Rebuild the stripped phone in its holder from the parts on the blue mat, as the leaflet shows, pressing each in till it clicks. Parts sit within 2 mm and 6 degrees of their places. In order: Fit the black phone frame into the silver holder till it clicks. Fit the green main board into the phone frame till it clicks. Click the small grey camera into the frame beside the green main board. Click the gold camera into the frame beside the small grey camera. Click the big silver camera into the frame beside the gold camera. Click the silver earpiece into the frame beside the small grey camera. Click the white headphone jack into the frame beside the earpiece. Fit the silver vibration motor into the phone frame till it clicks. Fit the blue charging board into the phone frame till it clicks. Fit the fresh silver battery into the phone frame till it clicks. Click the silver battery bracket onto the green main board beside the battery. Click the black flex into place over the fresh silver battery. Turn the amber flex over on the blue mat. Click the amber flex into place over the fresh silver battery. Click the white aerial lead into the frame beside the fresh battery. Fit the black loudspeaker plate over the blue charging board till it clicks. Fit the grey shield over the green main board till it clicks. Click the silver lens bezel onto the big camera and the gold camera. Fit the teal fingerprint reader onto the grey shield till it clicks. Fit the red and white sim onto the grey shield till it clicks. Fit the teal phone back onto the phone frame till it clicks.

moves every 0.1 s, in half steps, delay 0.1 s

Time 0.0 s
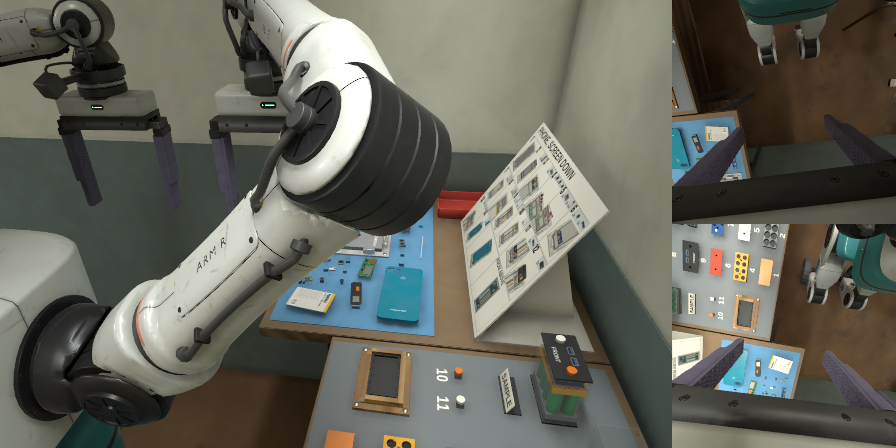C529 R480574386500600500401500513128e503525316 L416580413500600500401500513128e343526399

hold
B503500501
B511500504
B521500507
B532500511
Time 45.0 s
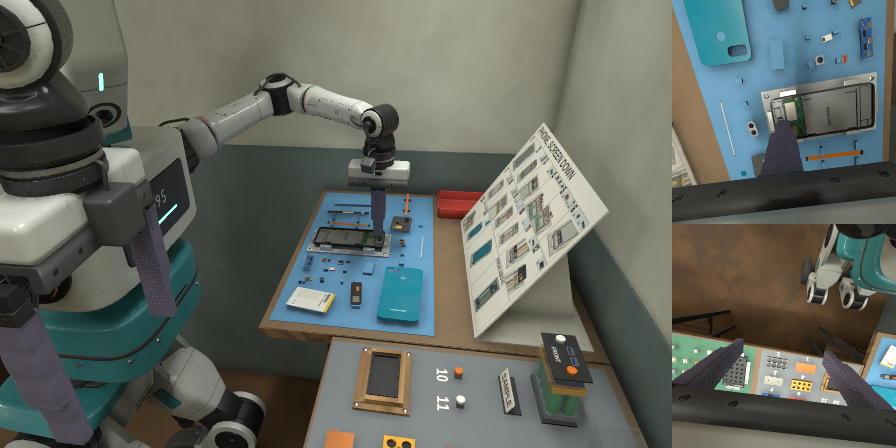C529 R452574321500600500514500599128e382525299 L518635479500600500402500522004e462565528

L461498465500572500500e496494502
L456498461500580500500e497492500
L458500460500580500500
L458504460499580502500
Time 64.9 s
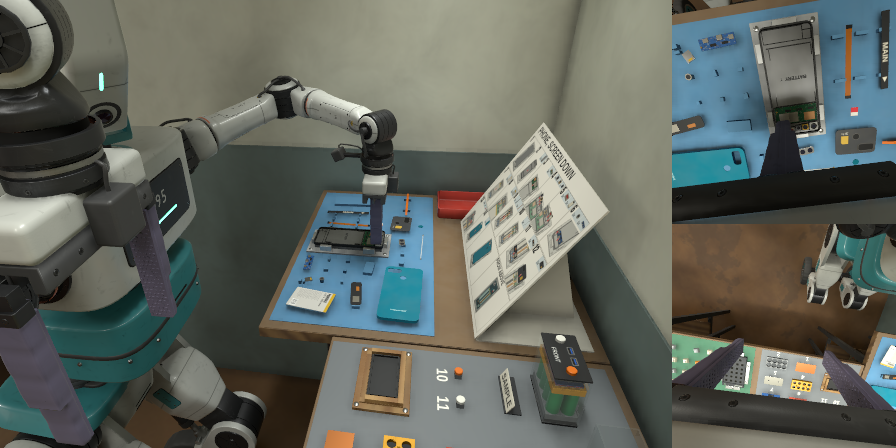C529 R452574322500600500514500599128e382525299 L516635470500600500516500599000e465566525

L450488449500488500500e503484492
L435492433500484500500e507480487
L428496426499482502500
L429502427499482502500
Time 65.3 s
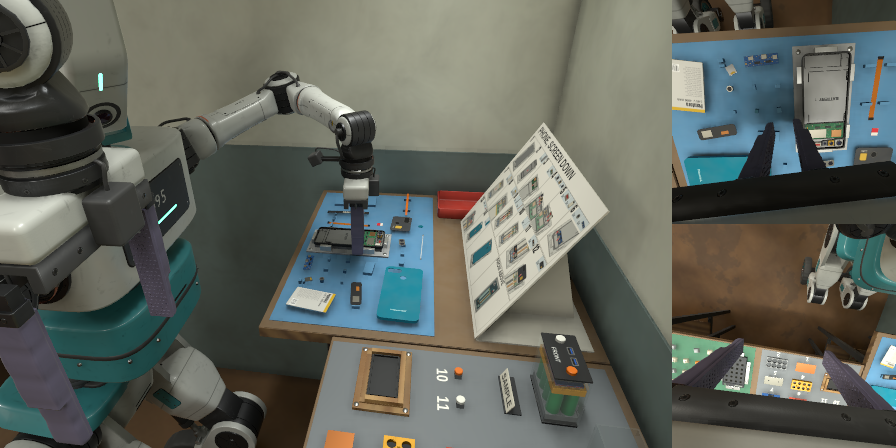C529 R452574321500600500514500599128e382525299 L502633457501600500504500600030e466562523

L431508431499482502500
L437512437499484502500
L452512453499488502500
L469510471499492502500
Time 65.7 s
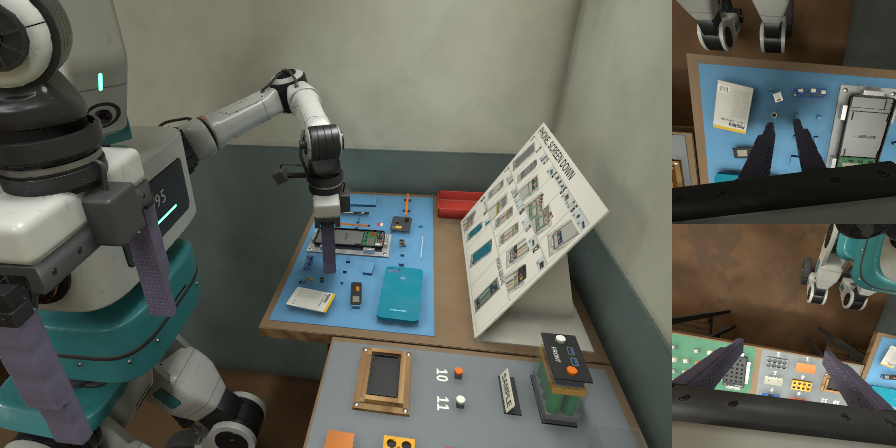C529 R452574321500600500514500599128e382525299 L489636444500600501493500600030e471561517

L486506485
hold
L500500500
hold
L500502500
L500510500e500496500
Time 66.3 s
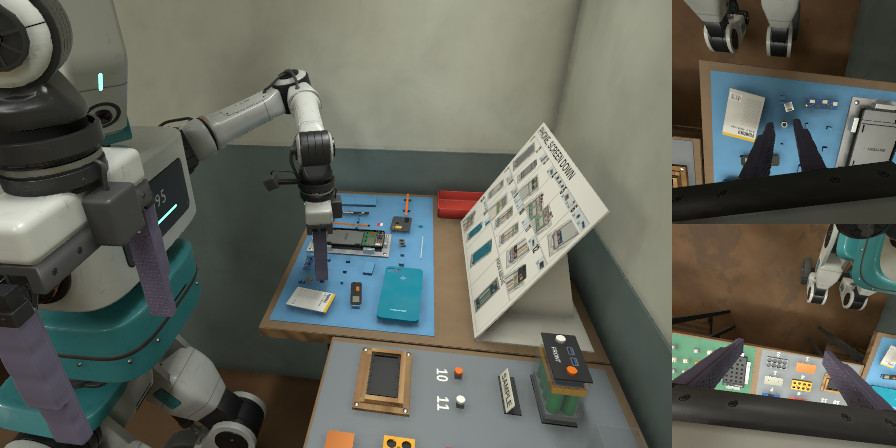C529 R452574321500600500514500599128e382525299 L487636442500600500491500600030e472561515

L502520501
L502518501
L500512500500500500479
L500506500
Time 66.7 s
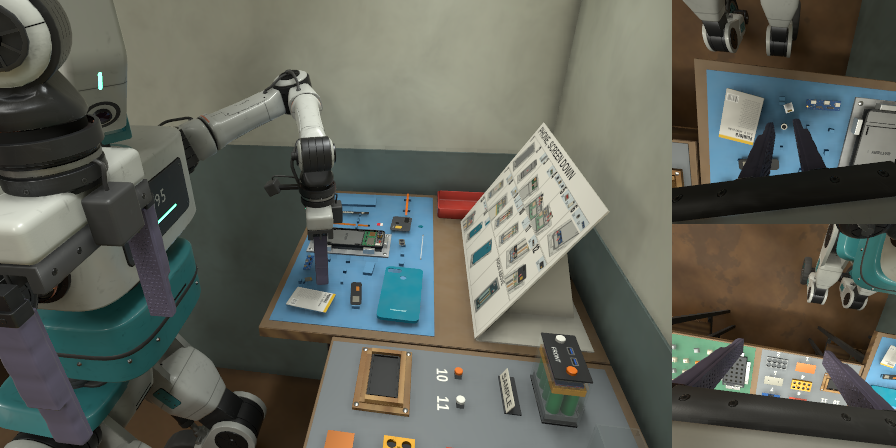C529 R452574321500600500514500599128e382525299 L487640442500600500491500600030e472561515

hold
hold
hold
hold
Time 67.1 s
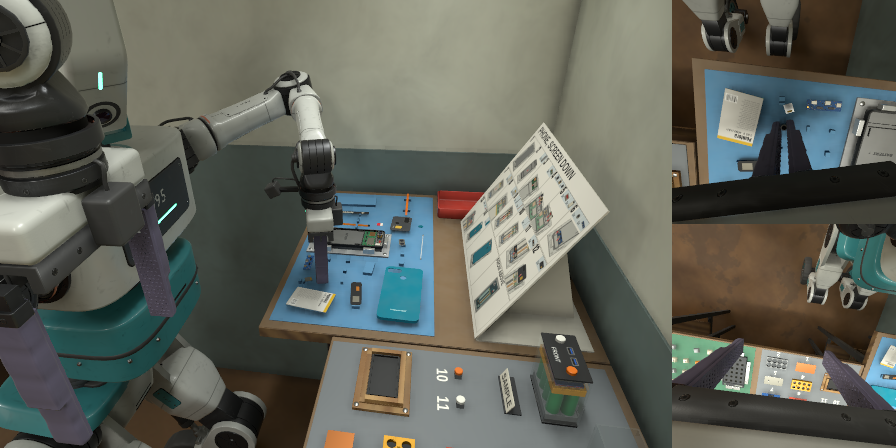C529 R452574321500600500514500599128e382525299 L487640442500600500491500600009e472561515

L500498500
L500490500
L500482503500498500500
L499482519500484500500
L499486539500468500500
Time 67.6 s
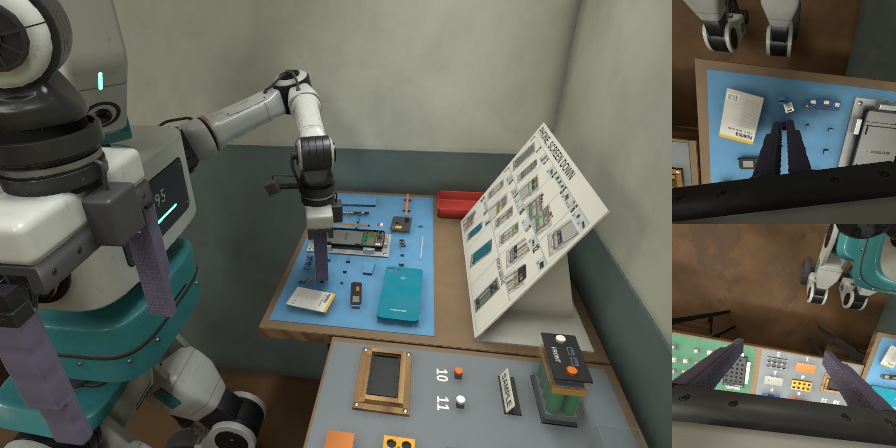C529 R452574321500600500514500599128e382525299 L487638443500600500490500600009e472561516

L499488563500450500500
L498486582500436500500
L497488589500430500500
L499492590502428501500e430514556
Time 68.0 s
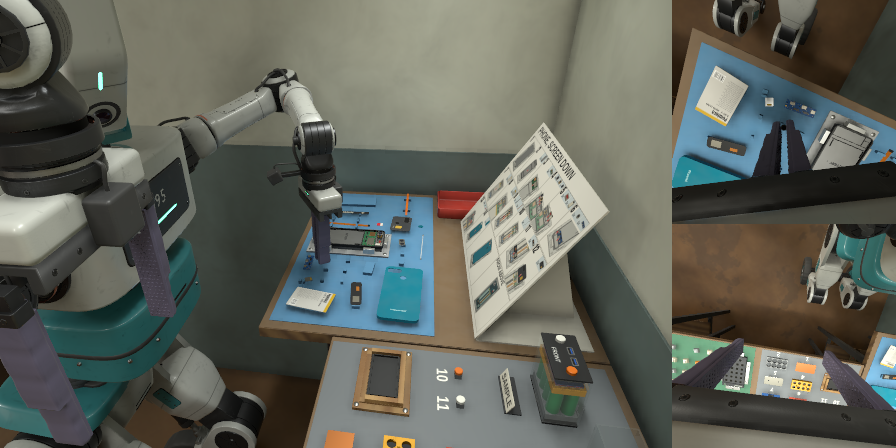C529 R452574321500600500514500599128e382525299 L487635456500600499456501590009e462562527

L499496590502428501500
L499500588503428500500
L498506585503432500500
L498508578502438501500
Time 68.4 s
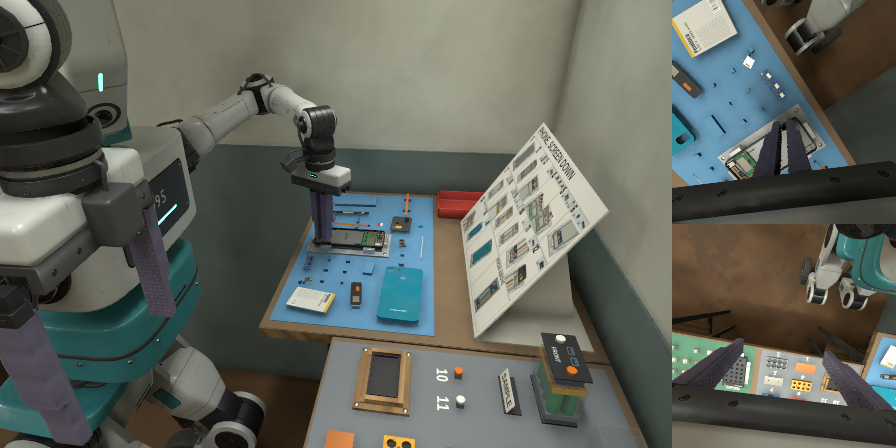C529 R452574321500600500514500599128e382525299 L487634476500600499415500553009e447568539

L498508558500454500500
L499506536501470498500
L500504517503486500500
L501502506
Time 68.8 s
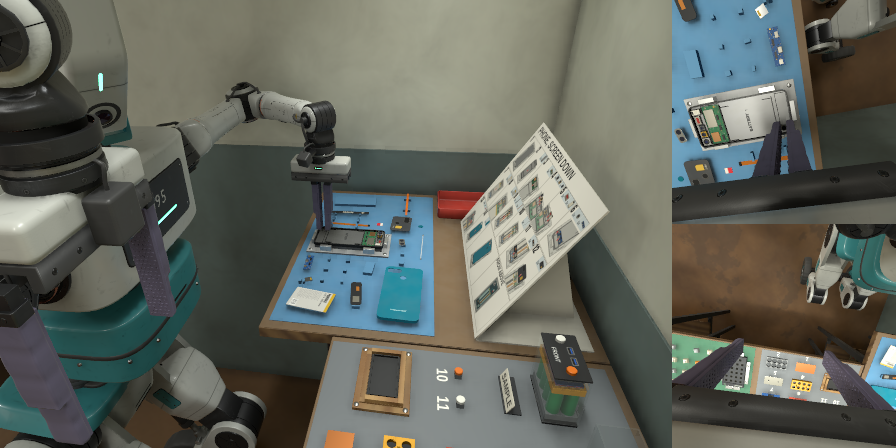C529 R452574322500600500514500599128e382525299 L487636489500600499402500518009e436574544

hold
hold
L500504500
L500506500500500500505
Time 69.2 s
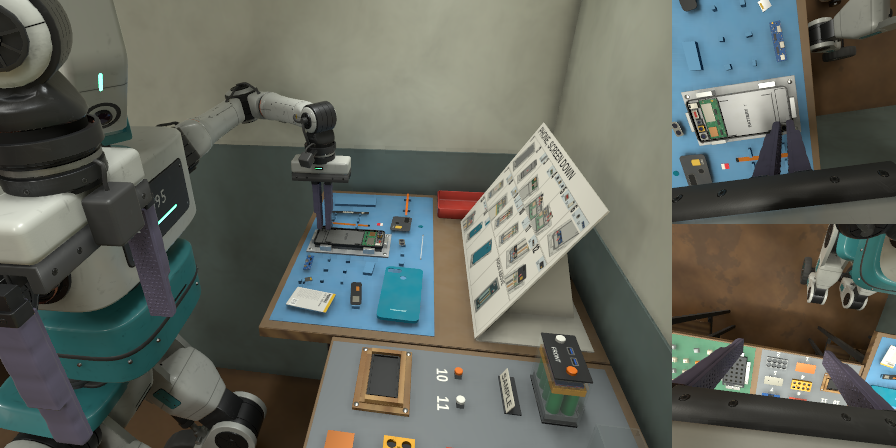C529 R452574321500600500514500599128e382525299 L487636489500600500401500517009e436574544

L500504500
L500502500
hold
hold
L500496493
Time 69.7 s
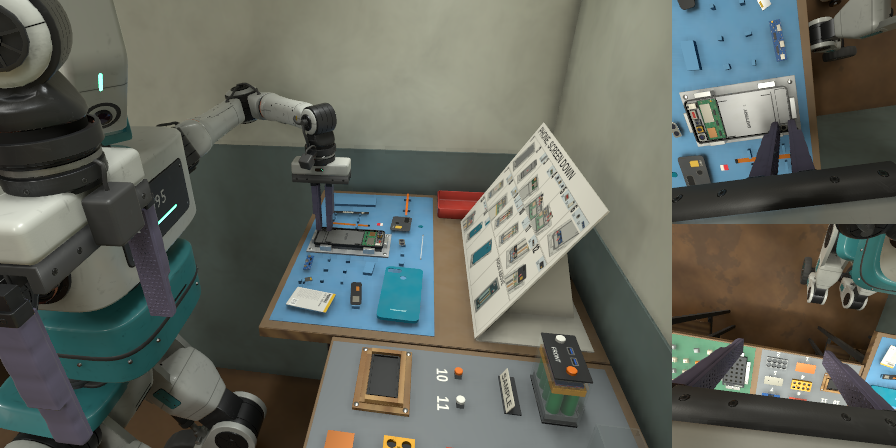C529 R452574321500600500514500599128e382525299 L487637489500600500401500517014e436574544

L499494487500500500486
hold
L500500497
L498500499
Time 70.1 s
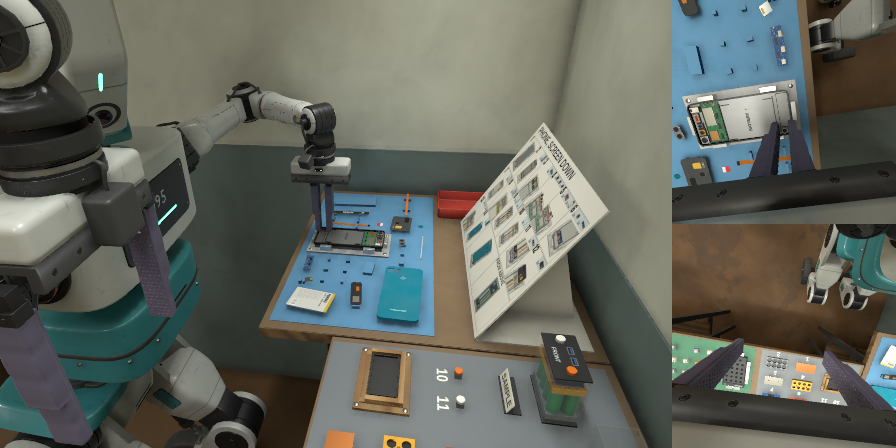C529 R452574321500600500514500599128e382525299 L487636488500600500401500517008e437573544

hold
L500504500
L502510501
L500512500
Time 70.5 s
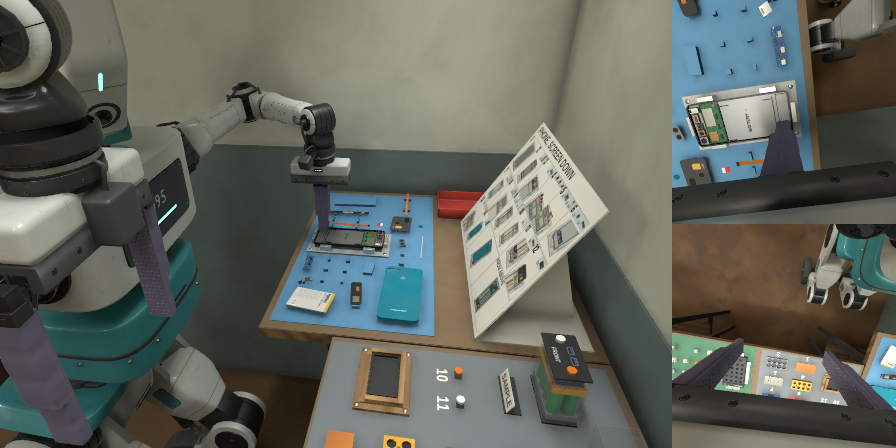C529 R452574321500600500514500599128e382525299 L487637488500600500401500517000e437573544

L500512500
hold
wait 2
L500498500
L500486497499500502536
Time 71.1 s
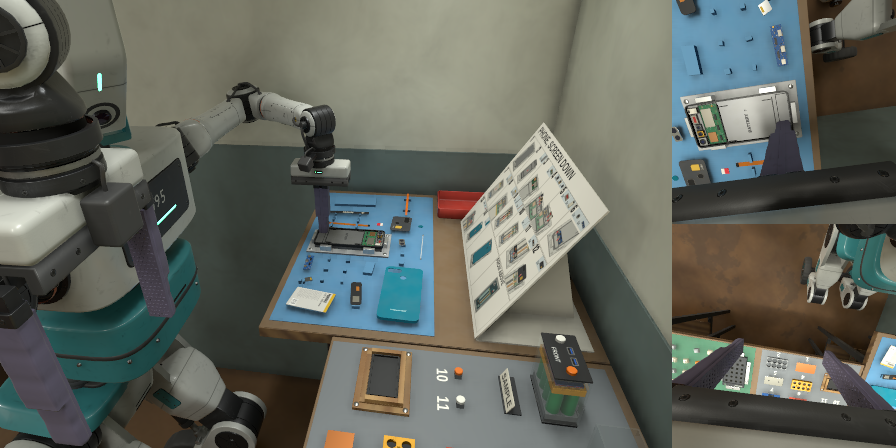C529 R452574321500600500514500599128e382525299 L487637488500600500401500517000e438574544

L495484479
L489488457500498500500
L483492431500496500500e542468479
L480496412500496500500e557456469
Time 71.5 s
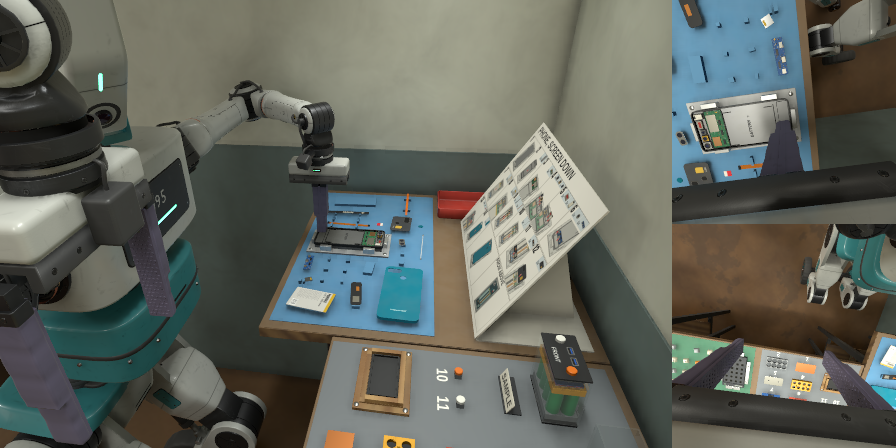C529 R452574322500600500514500599128e382525299 L486635483500600500401500516000e440572543

L478502408500496500500
L478508415500496500500
L484510437
L489510457497498500500
